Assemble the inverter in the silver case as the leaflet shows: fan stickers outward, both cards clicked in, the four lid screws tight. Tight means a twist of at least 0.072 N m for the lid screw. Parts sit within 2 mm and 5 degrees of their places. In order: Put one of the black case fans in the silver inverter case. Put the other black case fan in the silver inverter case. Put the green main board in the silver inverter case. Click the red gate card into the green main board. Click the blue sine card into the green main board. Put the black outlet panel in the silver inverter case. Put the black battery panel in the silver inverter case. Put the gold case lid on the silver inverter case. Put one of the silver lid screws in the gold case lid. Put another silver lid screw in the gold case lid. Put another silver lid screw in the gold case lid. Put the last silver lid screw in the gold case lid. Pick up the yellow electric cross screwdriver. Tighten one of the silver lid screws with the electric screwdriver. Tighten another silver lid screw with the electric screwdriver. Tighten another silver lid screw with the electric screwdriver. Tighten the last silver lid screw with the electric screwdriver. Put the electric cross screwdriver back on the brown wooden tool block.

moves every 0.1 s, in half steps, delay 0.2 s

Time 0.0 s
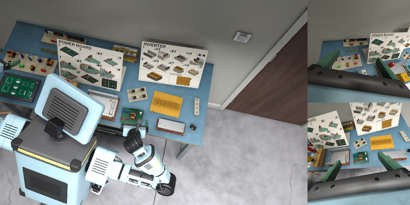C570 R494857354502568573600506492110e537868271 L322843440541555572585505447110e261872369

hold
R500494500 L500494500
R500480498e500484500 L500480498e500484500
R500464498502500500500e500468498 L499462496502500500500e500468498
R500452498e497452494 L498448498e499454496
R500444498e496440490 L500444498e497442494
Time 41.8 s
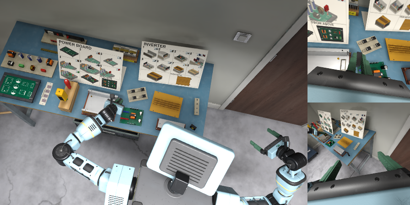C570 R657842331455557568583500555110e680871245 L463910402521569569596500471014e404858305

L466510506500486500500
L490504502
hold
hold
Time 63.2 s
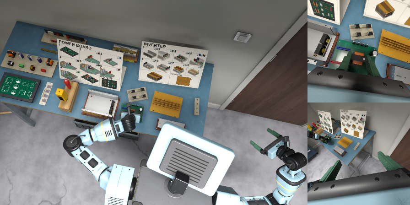C570 R657842331455557568583500555110e680871245 L488905385508580559599500486042e414864319

L410484529502506500500
L406496530500506500500
L406498530500504500500
L406500530500504500500
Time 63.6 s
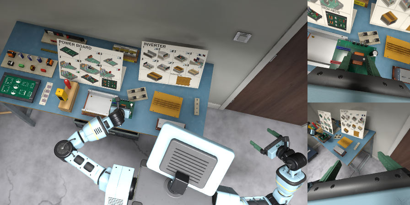C570 R657842331455557568583500555110e680871245 L470901391511580559598500482042e405856308

L406504530
L406512530502502500500
L410524529
L423530525
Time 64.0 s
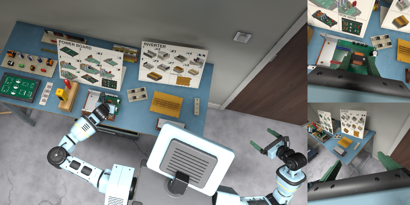C570 R657842331455557568583500555110e680871245 L449902397513580559598499479042e400851300

L442526518
L463516510
L485506505
hold
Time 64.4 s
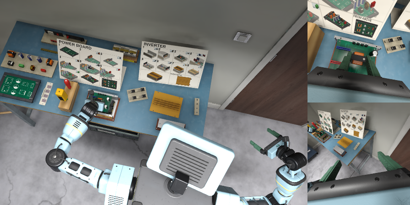C570 R657842331455557568583500555110e680871245 L435908401513580559598500479042e400851298

hold
hold
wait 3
L500528498
L500556498
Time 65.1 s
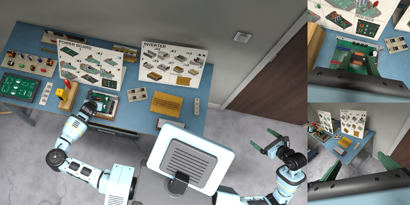C570 R657842331455557568583500555110e680871245 L435908402513580559598500479042e400851298

L500560500
L500544500e506510511
L500526498e504500510
L500506500
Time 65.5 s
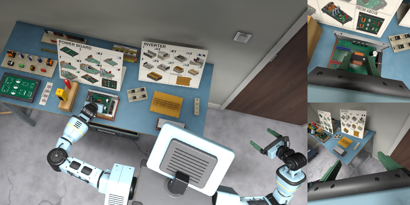C570 R657842331455557568583500555110e680871245 L435919402513580559598500479042e401854300

hold
hold
hold
hold
